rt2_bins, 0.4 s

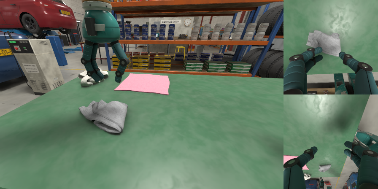R 392 -314 988, -1 30 -96, -100 -2 0, 70, tips 0 -44 145, 12 43 147, -12 43 147. L 483 134 958, 0 1 -100, -15 -99 -1, 42, tips 0 30 146, 12 -29 146, -12 -29 146. Base. Head 6 29. Camera 199 9 1060, 87 9 -48, 10 -99 0

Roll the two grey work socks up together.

0 128 128 128 128 128 128 113 128 128 128 128 128 128 128 128 128 124 127 114 122 129 126 52 128 149 128 128 108 128 128 108 128 128 128 128 128 128
